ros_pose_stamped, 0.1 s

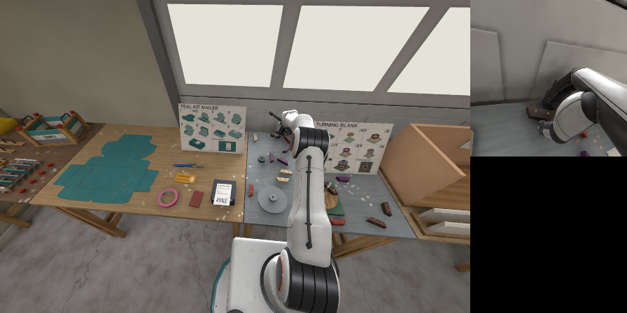R 918 -64 28, 11 24 -96, 84 -54 -4, 37, tips 21 37 177, 33 96 178, 9 96 178, -14 58 93, -31 56 84. Base. Camera 21 163 799, 65 6 -76, 9 -100 0
pose: {position: {x: 0.9182, y: -0.0638, z: 0.0279}, orientation: {x: -0.870, y: -0.474, z: -0.108, w: 0.080}}
gripper: {position: 0.0370}
thumb: {thumb_x: 0.0212, thumb_y: 0.0373, thumb_z: 0.1766}
index: {index_x: 0.0332, index_y: 0.0955, index_z: 0.1782}
middle: {middle_x: 0.0087, middle_y: 0.0957, middle_z: 0.1783}
ring: {ring_x: -0.0138, ring_y: 0.0575, ring_z: 0.0934}
little: {little_x: -0.0306, little_y: 0.0555, little_z: 0.0844}
base: {forward: 0.0000, left: 0.0000, turn_left: 0.000}

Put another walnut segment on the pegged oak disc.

pose: {position: {x: 0.9184, y: -0.0640, z: 0.0209}, orientation: {x: -0.871, y: -0.473, z: -0.109, w: 0.079}}
gripper: {position: 0.0369}
thumb: {thumb_x: 0.0214, thumb_y: 0.0372, thumb_z: 0.1765}
index: {index_x: 0.0332, index_y: 0.0956, index_z: 0.1782}
middle: {middle_x: 0.0087, middle_y: 0.0958, middle_z: 0.1782}
ring: {ring_x: -0.0138, ring_y: 0.0575, ring_z: 0.0930}
little: {little_x: -0.0304, little_y: 0.0559, little_z: 0.0838}
